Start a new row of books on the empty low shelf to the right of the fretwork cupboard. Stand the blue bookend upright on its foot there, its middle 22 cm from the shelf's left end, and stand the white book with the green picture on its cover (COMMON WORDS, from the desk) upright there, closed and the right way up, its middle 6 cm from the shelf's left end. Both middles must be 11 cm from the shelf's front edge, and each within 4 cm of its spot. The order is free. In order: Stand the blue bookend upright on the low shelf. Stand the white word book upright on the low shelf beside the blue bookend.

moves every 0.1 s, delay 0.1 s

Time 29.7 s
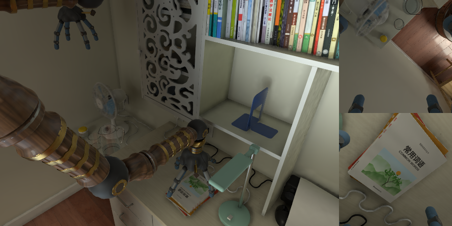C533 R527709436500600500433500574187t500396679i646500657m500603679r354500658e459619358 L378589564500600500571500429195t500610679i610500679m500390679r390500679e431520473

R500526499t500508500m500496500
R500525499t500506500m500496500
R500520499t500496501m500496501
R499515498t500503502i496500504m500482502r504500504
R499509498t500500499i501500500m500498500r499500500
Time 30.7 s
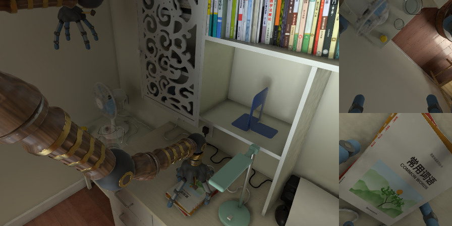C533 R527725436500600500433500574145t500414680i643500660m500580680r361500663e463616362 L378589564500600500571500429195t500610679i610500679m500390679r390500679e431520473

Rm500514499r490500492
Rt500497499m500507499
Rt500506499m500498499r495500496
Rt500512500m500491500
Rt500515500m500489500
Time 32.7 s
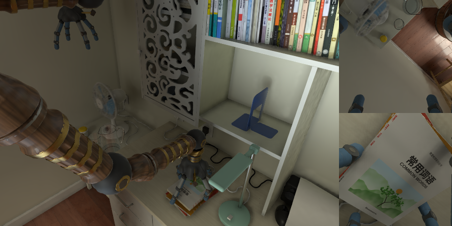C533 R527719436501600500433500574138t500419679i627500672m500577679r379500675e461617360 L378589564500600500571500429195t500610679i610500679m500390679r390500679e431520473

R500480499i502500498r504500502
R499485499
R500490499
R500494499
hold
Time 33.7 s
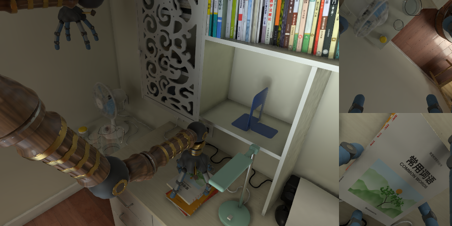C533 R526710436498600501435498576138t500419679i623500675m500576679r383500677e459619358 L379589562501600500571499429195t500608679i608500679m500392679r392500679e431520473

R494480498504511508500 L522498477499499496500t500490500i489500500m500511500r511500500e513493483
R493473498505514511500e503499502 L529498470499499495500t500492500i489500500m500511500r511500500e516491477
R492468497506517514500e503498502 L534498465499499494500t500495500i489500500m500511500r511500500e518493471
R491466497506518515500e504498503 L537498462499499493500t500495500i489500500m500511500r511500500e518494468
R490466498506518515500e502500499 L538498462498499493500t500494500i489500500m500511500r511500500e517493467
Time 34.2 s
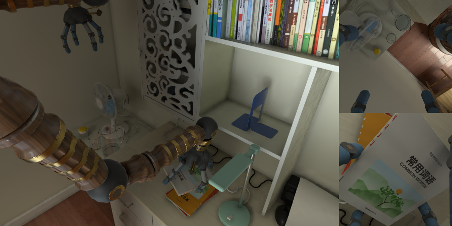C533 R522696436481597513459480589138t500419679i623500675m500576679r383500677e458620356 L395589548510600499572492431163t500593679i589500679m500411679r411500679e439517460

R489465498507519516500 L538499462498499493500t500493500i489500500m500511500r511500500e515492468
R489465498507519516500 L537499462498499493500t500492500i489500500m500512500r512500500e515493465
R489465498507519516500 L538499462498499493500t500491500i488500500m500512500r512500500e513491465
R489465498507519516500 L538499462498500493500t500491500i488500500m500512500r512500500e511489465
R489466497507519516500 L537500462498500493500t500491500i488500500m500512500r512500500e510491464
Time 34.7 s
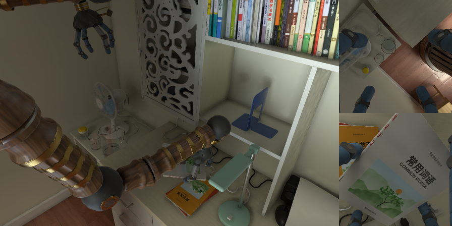C533 R516677436463586536502462593138t500418679i623500675m500576679r383500677e456622352 L417588527523597497571481432134t500581679i573500679m500428679r428500679e449512439

R489465498507519516500 L537499462498499493500t500491500i488500500m500512500r512500500e508492465
R488466498507518516500 L536500461497499491500t500491500i488500500m500512500r512500500e506490467
R487466498508518516500 L534502461497499490500t500489500i488500500m500512500r512500500e504490469
R487466499508519516500 L532503460497498488500t500488500i488500500m500512500r512500500e503490469
R487466499507519515500 L530504458497498486500t500488500i487500500m500513500r513500500e502489470
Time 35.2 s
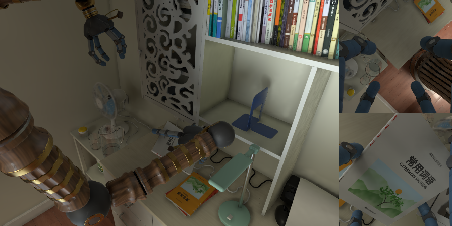C533 R510658436458567561547458578138t500418679i623500675m499576679r383500677e449626344 L439589505538592494568467435101t500566679i555500679m500445679r445500679e453506418

R487466498507518515500 L527505456497498484500t500487500i487500500m500513500r513500500e500489475
R487466498508519515500 L526506456496498482500t500487500i487500500m500512500r512500500e500489478
R488466499508519515500 L526508456496498482500t500487500i494500500m500506500r506500500e499491481
R491468500508519515500t500528497i506500496m502461493r501500500 L526508456496498482500t500487500i495500500m500505500r505500500e499492482
R497470502508519515500 L526508455496498482500t500497499i495500499m500505499r505500499e498495485
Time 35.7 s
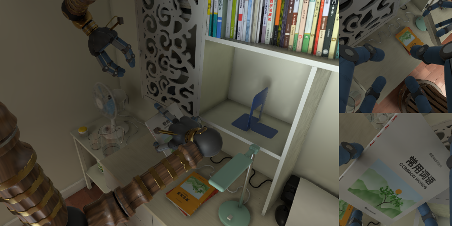C533 R504638436469547583582469548138t500418679i623500675m499576679r383500677e439630328 L456592480565575491557443440065t500546679i539500679m500461679r461500679e453499402

R503473504508518515500 L526508455496498482500t500492496i485500494m500515494r515500494e499497484
R510476505508518515500 L526509457497498482500t500495500i499500500m500501500r501500500e499500487
R515479506508518514500 L526509460497498483500t500493499i494500498m500506498r506500498
R516484507507515511500 L525509466497498486500t500489497i488500495m500512495r512500495
R515488507505512509500 L524509473497499489500t500500501i505500502m500495502r495500502
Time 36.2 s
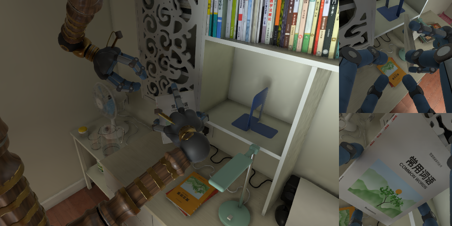C533 R510625439490529595599491513138t500418679i624500674m499576679r385500677e433631316 L473596456586550491538424447046t500536678i530500677m500470677r470500677e452498392

R511492505503509506500 L521508481498499492500i509500503m500491503r491500503
R506494503502505503500 L516506488499499495500
R502496501501502501500 L510504494
R499498500501501500500 L505502498
L501501500
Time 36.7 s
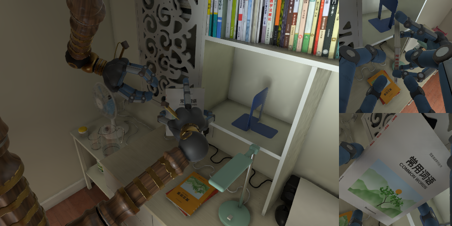C533 R516622441499525597600500501138t500418679i624500674m499576679r385500677e432631316 L483600448591540491530419449053t500536679i536500679m500464679r464500679e452500387

Rm503461493 Le500499505
L498499500
hold
hold
hold
R498498500 L497499499
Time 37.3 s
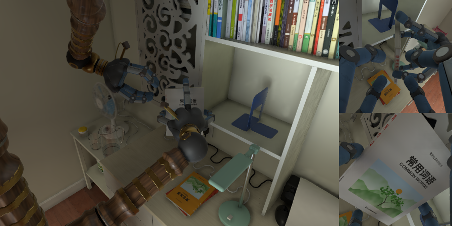C533 R515622441499524597600499501138t500418679i624500674m501576679r385500677e432631315 L483600448591540491531420449053t500537679i536500679m500464679r464500679e452499388

R497498501 L496498499
hold
hold
hold
L502501500t500495500i495500500m500505500r504500500
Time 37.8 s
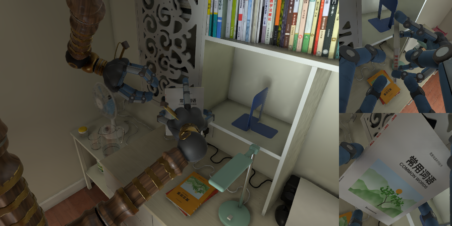C533 R515622441499524597600499501138t500418679i624500674m501576679r385500677e432631315 L483600448591540491531420449053t500537679i536500679m500464679r464500679e452499388

L507502499501500499500t500494498i493500497m500507497r507500497
L514504498t500498500i498500500m500501500r502500500
L518507497501500500500t500497499i497500499m500503499r503500499e500508486
L521508497t500491496i488500495m500512495r512500495e499517480
L521509497t500499500i500500501m500500501r500500501e499516484
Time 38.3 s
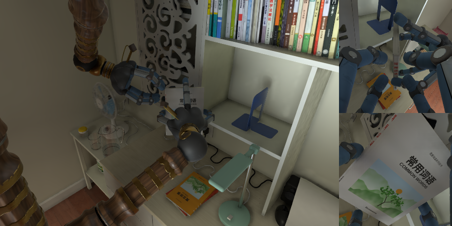C533 R515621441499524597600499501138t500418679i624500674m501576679r385500677e432630315 L491602447591540491530420448043t500531678i531500678m500468678r468500678e452501385

L520509498t500496498i493500497m500507497r507500497e499516486
L517507499t500505503i506500504m500494504r494500504e498519484
L512505499e499512490
L506503499i506500503e500504497
Rm500461493 Le500502499
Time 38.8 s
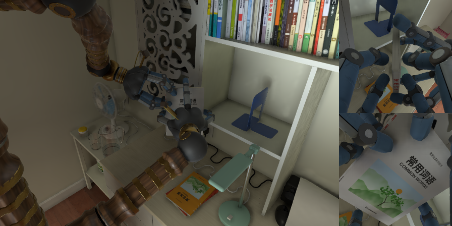C533 R515621441499524597600499501138t500418679i624500674m501576679r385500677e432631315 L501606446591540491530420448041t500531679i530500679m500470679r470500679e451509376

L498500500m500499500r499500500
hold
hold
Lt500497500i497500500m500503500r503500500
Lt500495500i494500500m500505500r505500500
Lt500495500m500505500r505500500
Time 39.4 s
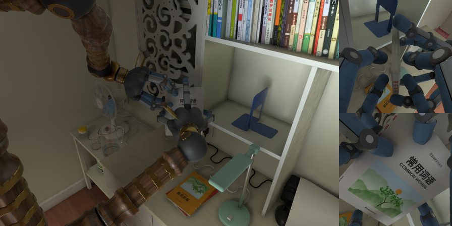C533 R515622441499524597600499501138t500418679i624500674m499576679r385500677e432631315 L501607446591540491530420448042t500531679i532500679m500469679r469500679e451509376

Lt500495500i494500500m500505500r506500500
Lt500495500i494500500m500505500r506500500
Rm503461493 Lt500495500i494500500m500505500r506500500
Lt500495500i494500500m500506500r506500500
Lt500495500i494500500m500506500r506500500
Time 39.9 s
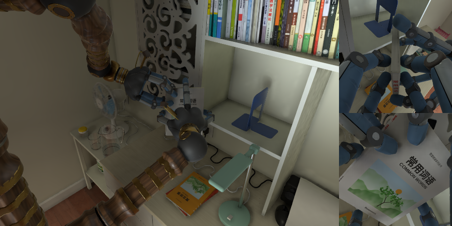C533 R515622441499524597600499501138t500418679i624500674m499576679r385500677e432631315 L501607446591540491530420448026t500522679i523500680m500476679r477500679e451509376

Lt500500499i499500499m500506499r501500499
Lt500495497i491501495m500508495r508500495
Lt500486492i479501487m499519488r521499488
Lt500478487i469501480m499529480r531499480
Lt500478486i468502478m498529480r531498479
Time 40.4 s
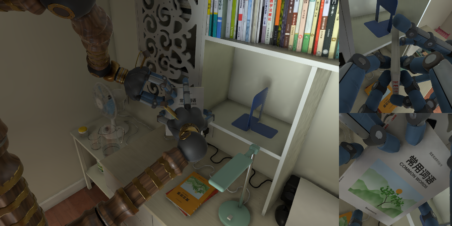C533 R515622441499524597600499501138t500418679i624500674m501576679r385500677e432631315 L501607446591540491530420448018t500519678i519499678m502482678r482502678e451509376

Rm500460493 Lt500480487i470505480m496528481r526495482
Li471507481m494527482r523493484
Li472508481
Li472509481r523492485
R499499500t500521498i504500497m500470496
Rt500507500i502500499m500490500 Li472510481m493527482r523490485
Rt500499500i501500500m500501500
Lt501481488i472512481
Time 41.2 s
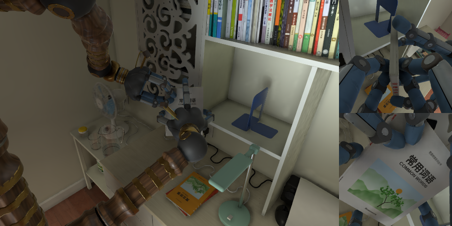C533 R515622441499524597600499502139t500417679i623500675m501576679r385500677e432631315 L502607446591540491530420448013t500517677i516496677m503484677r486504676e451509376

Rt500499500m500502500 L498499500i472512480r523489484
Rt500499500i499500500m500503500
Rt500493501i507500495m500509500r490500495 Lt501480487i472514480m492527481r523487484
Rt500486501i514500490m500517500r483500491
Rt500484500i516500489r483500490
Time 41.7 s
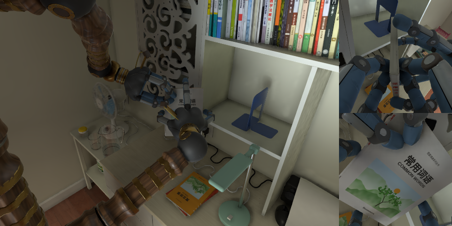C533 R515622441499524597600499501148t500412679i624500674m501580679r383500676e432631315 L502607446591540491530420448013t500517677i516496677m503484677r486504676e451510376

Rt500492499i515500489r484500489 Lt501480488i472515480m491527482r523486485
R498499499t500500499i510500492r486500490
R498498496t500504500i506500495 Lt501480487i471517479r523485484
R498497491t500504500r493500494
R498496483t500504500i503500497r497500497 Lt501480487i471518479m490527482r523484484
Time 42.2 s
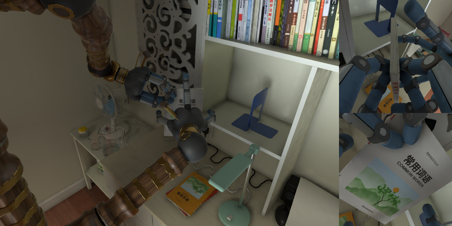C533 R515621440499524597600499501174t500401679i644500660m501595679r357500661e432631315 L502607446591540491530420448013t500517677i516496677m503484676r486504676e451509376

R497496475t500503500i502500498 Lt501480487r523483484
R494500468 L501497503502499498500t501480487i471519479e500505497
R491505464i503500497 L506496507504497497500t502480487r523482484e498513490
R487512463i503500497 L515495511507495496500t502480487m489527482e496517483
R485518464 L523494513509493495500t502480487r522481484
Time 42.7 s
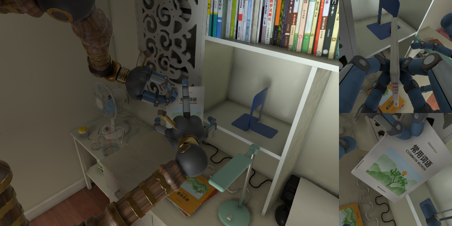C533 R513622426499525597600499501170t500405679i644500660m501595679r355500658e427630305 L503606448592539494530421446013t500517677i516497677m503484677r486504676e451512373

R485520469 L533491515511491494500t502480487
R485520477 L539492516511488495500t502480486
R489515485 L542493514509485497500t502479486m488527481e491509474
R492509491 L542494509506482499500t502480486e488506468
R495505495 L539495504503479502500t502480487
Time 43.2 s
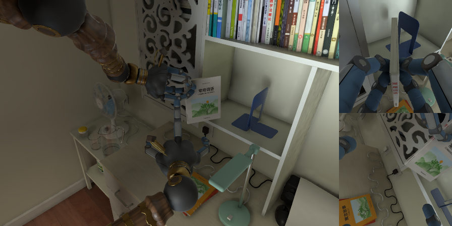C533 R506632411499524597600499501170t500405679i644500660m501595679r355500658e417626290 L523603457593531518535430438013t500517677i516496677m503484677r486503676e447516363

L535496502500477504500t502480487
L532495502499477505500t502480487m487527481
L529497503498478505500t502480487
L526498506498481504500t502480487
L524501508498485504500t502480487r523481484
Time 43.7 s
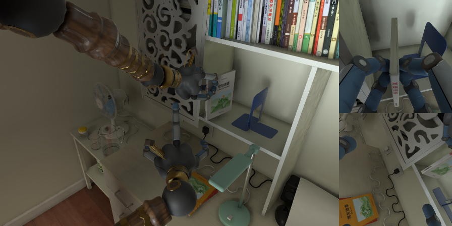C533 R506633409499524597600499501170t500405679i644500660m501595679r355500658e416626288 L543602461576538552562434458013t500517677i516496677m503484677r486503676e443513354

L520502511499489503500t502480487m487527481
L516502514500494501500t502480487
L511503514500497500500t502480487m486527481
L508502513t503480487
L505500510t503480487
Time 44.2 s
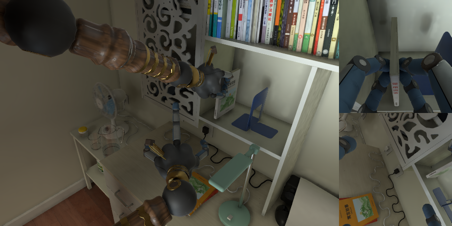C533 R506633409499524597600499501170t500405679i644500660m501595679r355500658e416626288 L554604468564543564572436471013t500517677i516496677m503484677r486503676e445522358

L502500506t503480487
Lt503480487m485527481
L499498500t503479486
Lt503479486
Lt503479486
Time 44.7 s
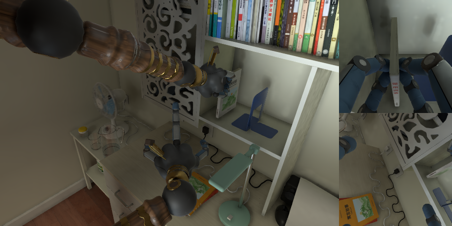C533 R506633409499524597600499501170t500405679i644500660m501595679r355500658e416626288 L556605471564543564572436471013t500517677i516496677m502484677r486503676e446524361

Lt503479486
Lt503479486
L497499500501500499500t503479486m484528480
L497500500502500498500t503479486
L498501500t503479486
L498503500502500499500t503479486
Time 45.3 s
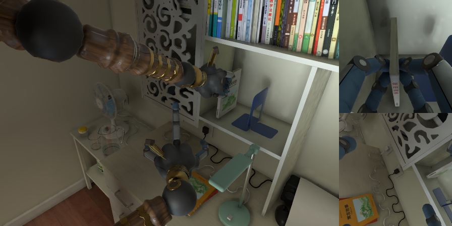C533 R506633409499524597600499501170t500405679i644500660m501595679r355500658e416626288 L556606471564541565571436471013t500517677i516496677m502484677r486503676e446526360

L498504500t503479486
L498504500t503479486
L498501500t503479486m484528480
Lt503479486m483528480
L498499499t503479486
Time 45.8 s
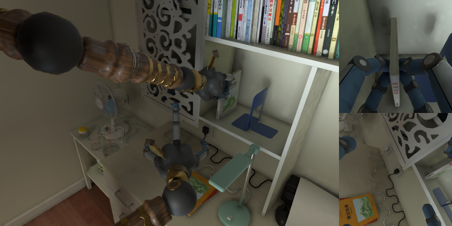C533 R506633409499524597600499501170t500405679i644500660m501595679r355500658e416626288 L556608471564540565571436470013t500517677i516496677m502484677r486504676e445531359

Lt503479486r523481483
Lt503479486
Lt502487492i480509488m493519489r516491490
Lt500498499i497502499m498503499r503498499
Lt500501500i501500500m500499500r499500500
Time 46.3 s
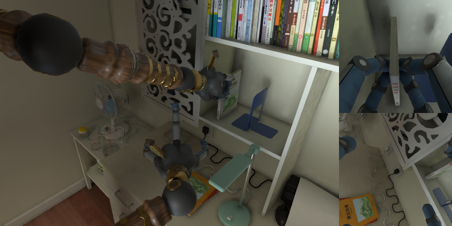C533 R506633409499524597600499501170t500405679i644500660m501595679r355500658e416626288 L556608471564540565571436470014t500517677i516496677m502484677r486504676e445532359

Lt500501500i501501500m499498500r498499500
Lt500501499i501501499m499498499r498498499
Lt500502499i502501499m498498500r497498500
Lt500504499i504501499m498496500r496498500
Lr496499501
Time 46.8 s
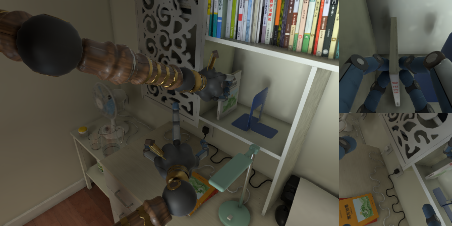C533 R506633409499524597600499501170t500405679i644500660m501595679r355500658e416626288 L556608471564540565571436470020t500520677i519495677m503480677r483504676e445532359

Lt500502500r497499500
Lt500500501i502501501r497499501
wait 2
Lt500501501i501501501m500499501r499499501
Lt500501500i501501500
hold
Lt500505500i505501500m499495500r495499500
Lt500511501i511502501m499489501r488499501
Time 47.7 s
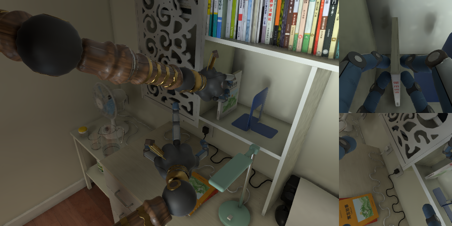C533 R506633409499524597600499501170t500405679i644500660m501595679r355500658e416626288 L556608471564540565570436469028t500524678i523498678m501476678r477502678e445532359

Lt500511501i511502501m499489501r488498501
hold
hold
hold
Li501500500r499500500
